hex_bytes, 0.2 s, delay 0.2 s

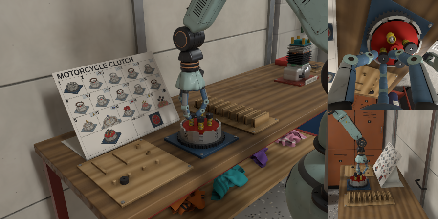R 68 392 943, 0 100 0, 53 0 -85, 26, tips 0 -21 147, 18 11 147, -18 11 147. Base. Camera 1334, -2 37 93, 100 6 0

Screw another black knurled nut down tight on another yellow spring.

800800800800800800DBA8008368007D07DE8028347D8801800800800
